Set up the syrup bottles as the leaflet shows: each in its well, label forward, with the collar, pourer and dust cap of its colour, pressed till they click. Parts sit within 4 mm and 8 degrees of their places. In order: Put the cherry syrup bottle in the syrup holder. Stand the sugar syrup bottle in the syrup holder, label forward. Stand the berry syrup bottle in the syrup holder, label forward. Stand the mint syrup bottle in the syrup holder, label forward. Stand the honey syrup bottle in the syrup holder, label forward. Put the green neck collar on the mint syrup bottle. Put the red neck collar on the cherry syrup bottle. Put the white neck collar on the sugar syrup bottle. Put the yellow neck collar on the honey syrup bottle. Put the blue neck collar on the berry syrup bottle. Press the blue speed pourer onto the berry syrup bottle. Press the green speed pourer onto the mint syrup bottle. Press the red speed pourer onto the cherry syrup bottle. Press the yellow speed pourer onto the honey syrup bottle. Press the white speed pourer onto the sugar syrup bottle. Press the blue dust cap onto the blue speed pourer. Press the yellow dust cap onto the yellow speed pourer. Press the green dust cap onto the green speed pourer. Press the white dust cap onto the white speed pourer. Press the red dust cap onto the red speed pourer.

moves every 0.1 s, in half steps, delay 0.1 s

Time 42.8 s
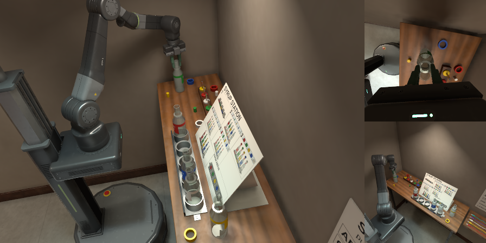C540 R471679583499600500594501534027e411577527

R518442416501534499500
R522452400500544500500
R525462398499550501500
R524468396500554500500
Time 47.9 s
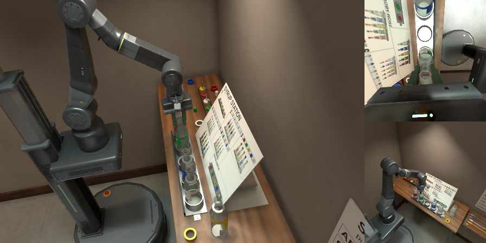C540 R476682460500600500402500480027e409563476

hold
hold
hold
R497502500501500499519
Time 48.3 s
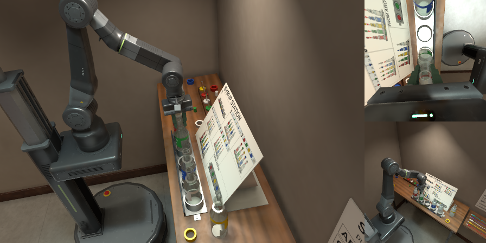C540 R477682460500600500402500480027e409563476

hold
R500502500500500500500
hold
hold
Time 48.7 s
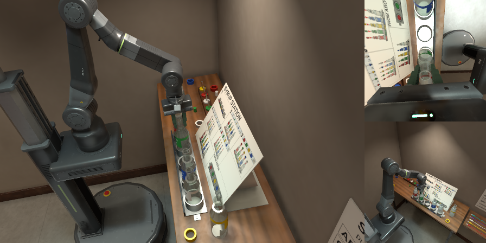C540 R477683460500600500402500480046e409563476

R497498500
hold
hold
hold
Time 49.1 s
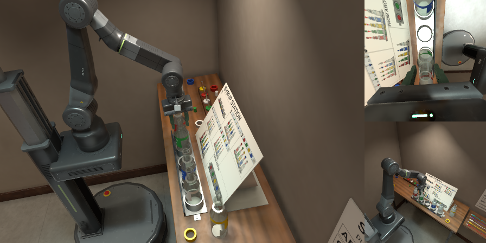C540 R477683460500600500402500480046e409563476

R499468501
R499438496500500500504
R508430468
R518442434
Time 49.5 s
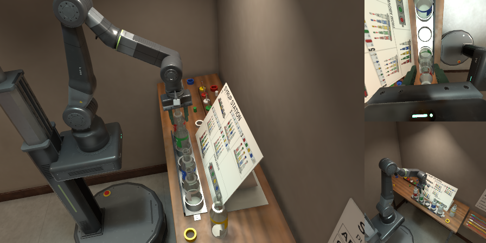C540 R478671455500600500402500480046e404561476

R528462409500502500500
R531480398
R533494394500502500500
R531498392
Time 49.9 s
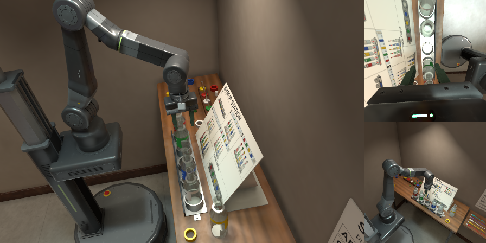C540 R485667433500600501402500482050e410563468

R530498394499502501500
R531496395497502500500
R531498395499502499500
R531498395499504499500
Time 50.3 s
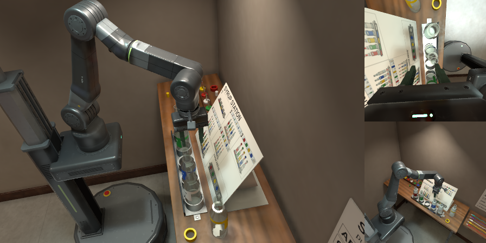C540 R491667413500600501401500483050e420569458

R531498395
R530498396
R530498396500502500500
R530498396
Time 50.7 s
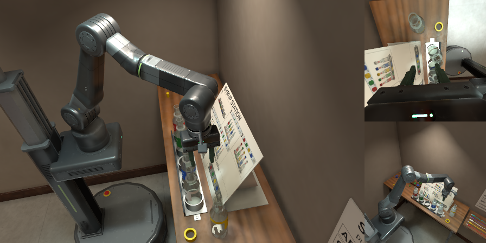C540 R499667387500600501401500485050e430578445

R530500396499502499500
R530504399
R523512416
R515520440
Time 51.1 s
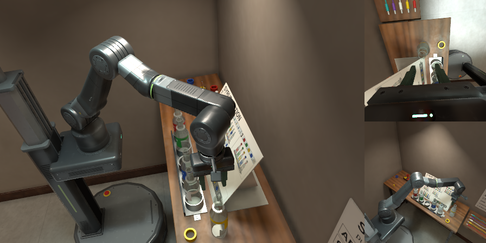C540 R505669367500600501401500486050e439591432

R507512472
R502502493
hold
hold
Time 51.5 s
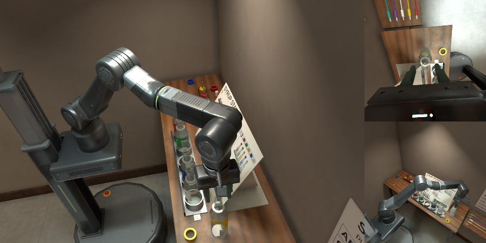C540 R506670365500600500401500486050e441595430

R498516510
R498534515500502500500
R498548513
R498550507
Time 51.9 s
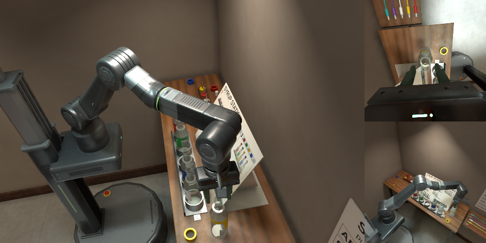C540 R506678367500600500401500487050e442595430

R497544503
R497530503
R496514501
hold
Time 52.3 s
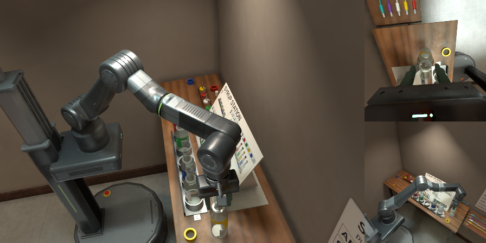C540 R506684367500600500401500487050e443597429

R499498501
R499498501500500500460
R499498501500500500460
R499496501499500499460
hold
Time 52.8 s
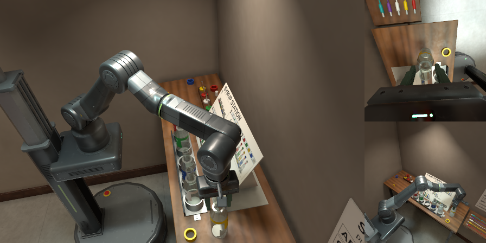C540 R506684367500600500401500487043e443597429

R497498503500500500460
R497498503500500500473
hold
hold
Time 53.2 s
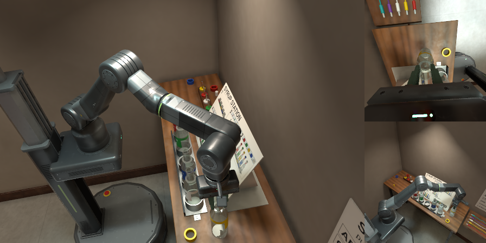C540 R506684367500600500401500487027e443596430

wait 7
R497468503500492500500
R497434503500482500500
R497404508500468500500
R496396520500452500500
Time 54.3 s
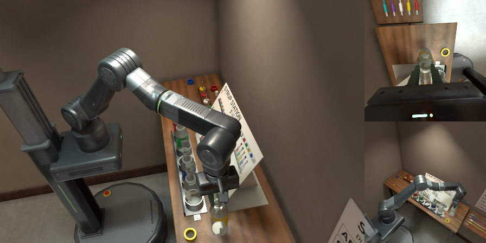C540 R506675367500600500403500478027e441593431

R496396537499440499500
R496406555499432499500
R496422572500426500500
R495438583499424501500
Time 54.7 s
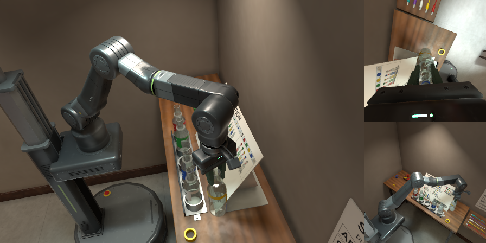C540 R505655376501600500423500436027e435584439

R495456589500424500500
R495468592500424500500
R493476590500422500500
R492476592500422500500
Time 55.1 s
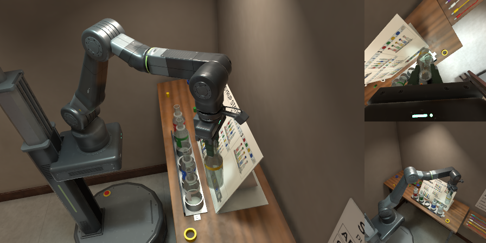C540 R505646397500600500477500403027e429576451

R488478590500422500500
R482478587500424500500
R475478585500424500500
R468476584500422500500
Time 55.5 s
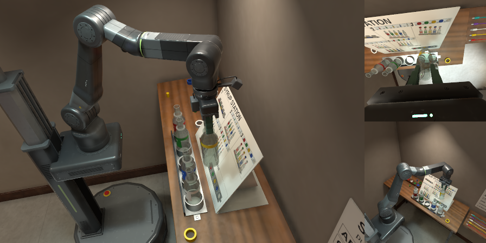C540 R502643414500600500526500404027e421569460

R456476579500422500500
R442478573500424500500
R428490564500424500500
R423510555500422500500
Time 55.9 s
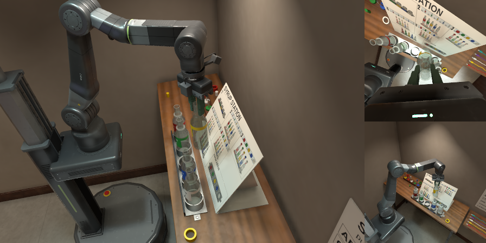C540 R492638430500600500575500434027e407562468

R435546541500426500500
R454578529500430500500
R474598516501436501500
R488600508500444503500
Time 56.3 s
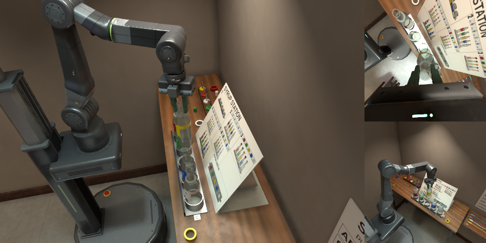C540 R480654438500600500599500487027e400560471

R496588501499462501500
R497566500500478500500
R496534501
hold
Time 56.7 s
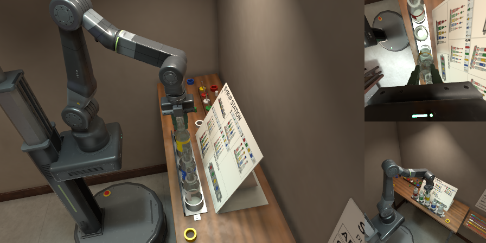C540 R479669438500600500600500507027e407562470

R499496501499500499500
R499496501
hold
hold
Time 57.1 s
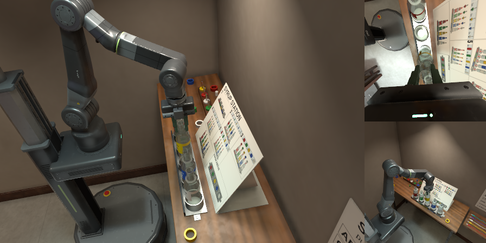C540 R479669438500600500600500507027e406562470

R499504501
R497512500
R497520500
R499524501
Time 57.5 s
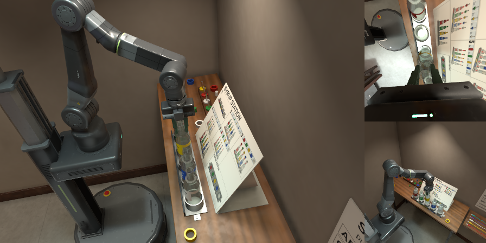C540 R479671438500600500600500507027e408562469

R499530501
R499534501
R497534500
R499530501
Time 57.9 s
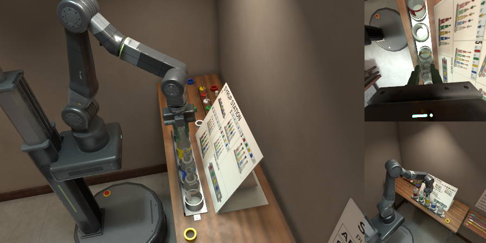C540 R479680438500600500600500507027e412564469

R499522501
R497514503
R497506500
hold
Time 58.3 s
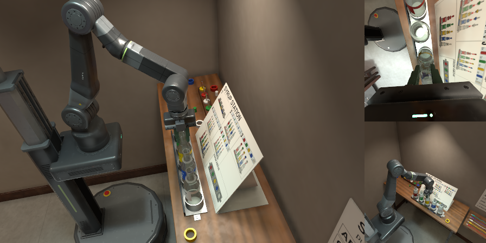C540 R479683438500600500600500507027e414565468

hold
R499500501
R499500501500500500519
hold
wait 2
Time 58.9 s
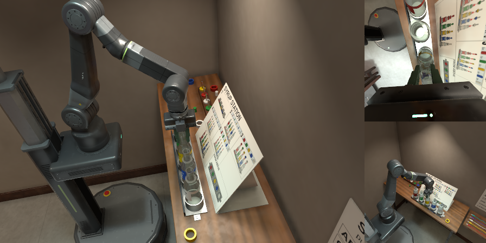C540 R479683438500600500600500507036e414565468

hold
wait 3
R499470501
R498438504500502500518
R502418520500506500500
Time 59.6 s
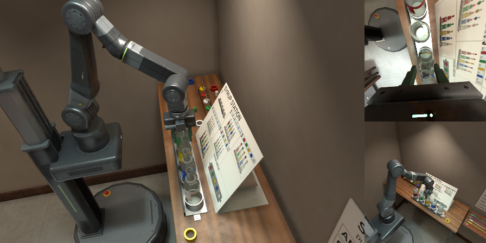C540 R480677438500600500600500506046e411564469

R508418541500510500500
R517440569500514500500
R525470592500518500500
R530496603501522501500
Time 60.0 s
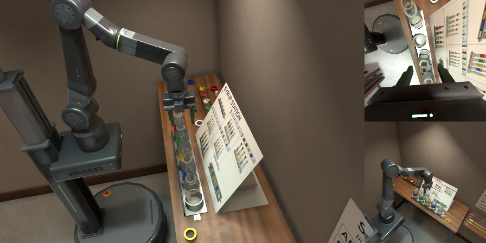C540 R483664451500600500600500496064e405561474

R528510604501522501500
R527518603501524499500
R528520602501526499500
R528520602501528499500
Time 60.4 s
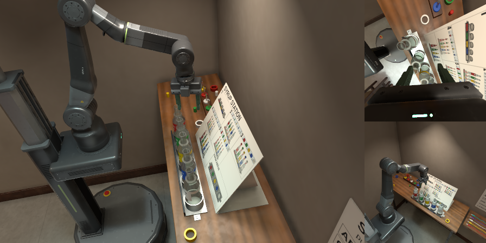C540 R489667471500600500598500481064e409563481

R531520602500528500500
R537520599500528500500
R544522595503528500500
R553522587503528500500
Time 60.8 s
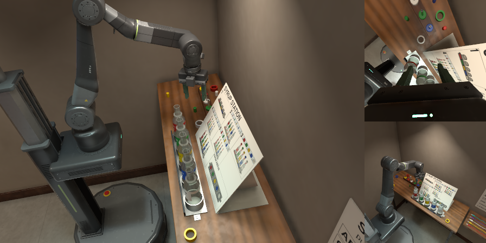C540 R498672495500600500591500458064e418567489

R562520582501528499500
R574520571501528499500
R581524559501526499500
R582540547501526499500
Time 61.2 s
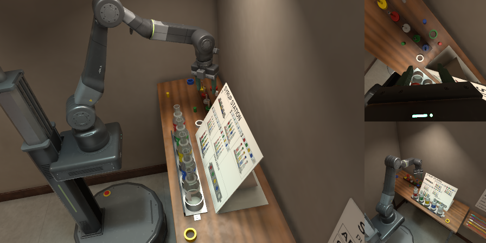C540 R513677510500600500580500441064e432576498

R573558538501526499500
R554578526500524500500
R536594518500520500500
R519602509501518499500
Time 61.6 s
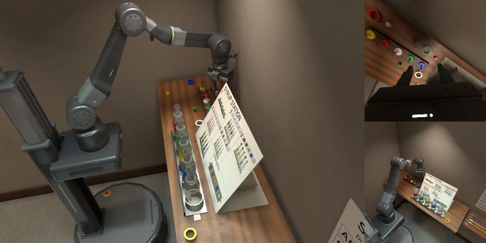C540 R525690517499600499570500428064e446590504

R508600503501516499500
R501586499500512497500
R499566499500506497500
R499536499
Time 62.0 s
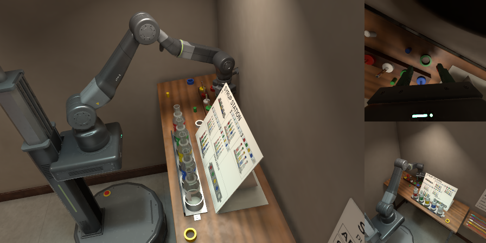C540 R527712518500600500562500421064e453598507

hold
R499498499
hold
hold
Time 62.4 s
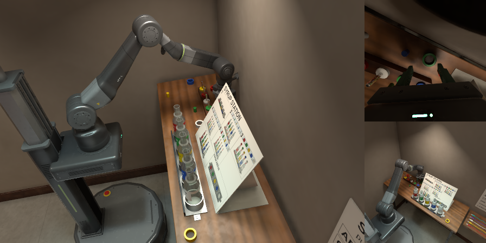C540 R527713518500600500562500421064e453599507

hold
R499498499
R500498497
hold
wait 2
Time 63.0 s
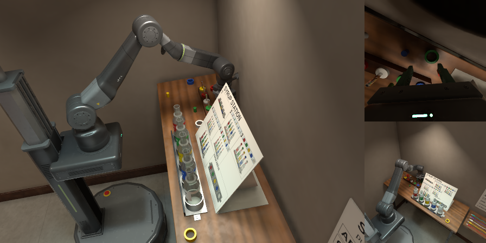C540 R528713517500600500562500421064e454599507

R507498499504514496500
R517496498507530490500
R524496497509542483500
R527496497511548479500
R524496497509544481500
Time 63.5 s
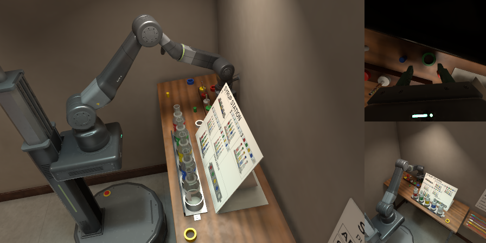C540 R532713517510599504542500409064e453598505

R520496495505534485500
R511498498503518492500
hold
hold
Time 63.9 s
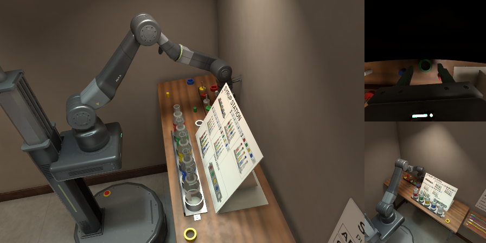C540 R536713517519598505522501403064e452597505

hold
R497518500
R497538500499500499500
R499544499
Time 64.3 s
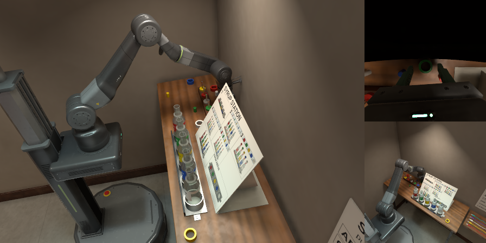C540 R536718517520598505523500403064e454599506

R499534499
R499518499500500500500
hold
hold
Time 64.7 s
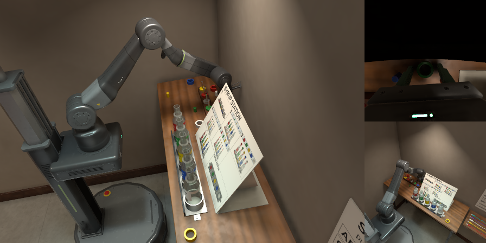C540 R536722517520598504523500403064e456602507

R497498500500500500460
R497498500500500500460
R499498499500500500460
R499498499500500500460
R499498499500500500460
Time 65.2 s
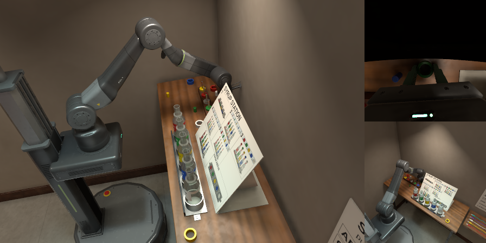C540 R536722517519598504523500403041e456602507

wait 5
R497468500
R494436500
R485410498
R473404495
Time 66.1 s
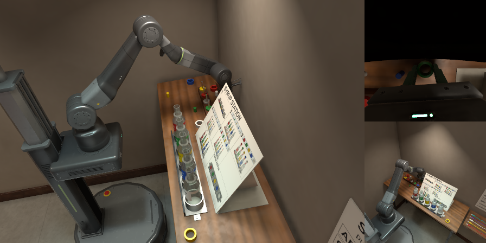C540 R535713517520598504523500403041e451595505

R454406491
R438414489
R421430485
R410442479
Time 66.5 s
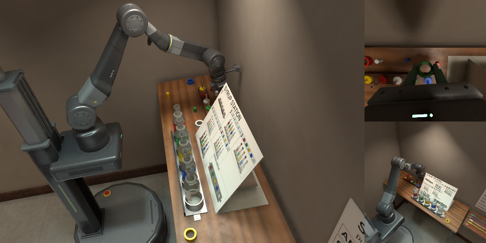C540 R522692515520598504523500403041e436580501

R411450468
R416450453
R425452439
R432450429
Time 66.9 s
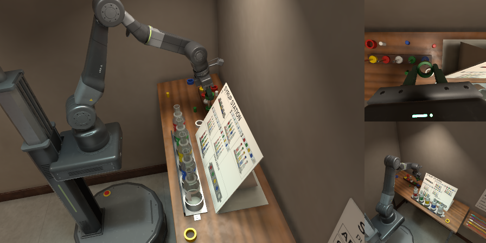C540 R506683507520598505523500403041e419568493

R439452423
R444452418
R448454414
R453454413
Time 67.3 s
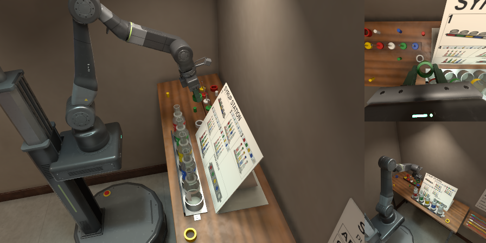C540 R492672488520598505523500403041e405561484

R453456413
R451460412
R450470410
R451486412
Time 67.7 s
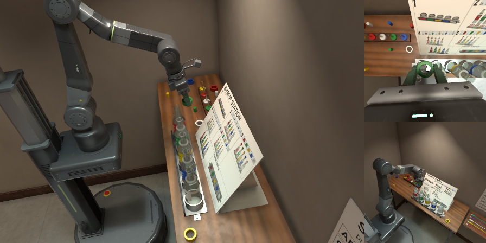C540 R483664472520598505523500403041e392558478

R464512435
R479534462
R491530484
hold
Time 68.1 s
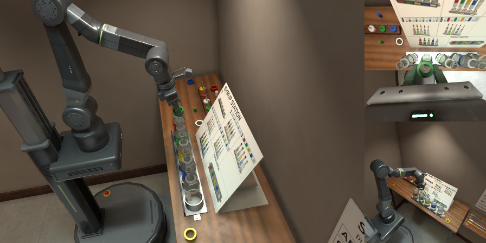C540 R477668460519598505523500403041e391558476

hold
R500498500
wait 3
R500500503
hold
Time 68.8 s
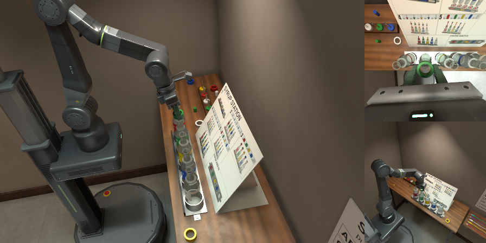C540 R477668460519598504523500403041e391558476

hold
hold
R499506499
R500514500
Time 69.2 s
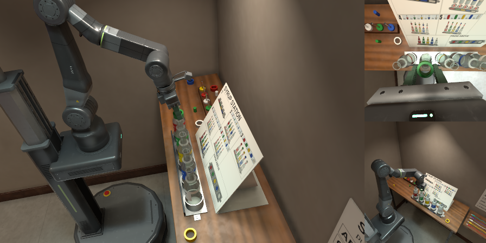C540 R477669460519598504523500403041e392558476

R500520500
R499524501
R497530500
R499536501
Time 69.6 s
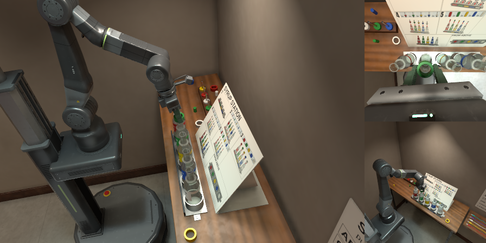C540 R477674460519598504523500403041e395559476

R500538500
R500536500
R497528500
R497518500
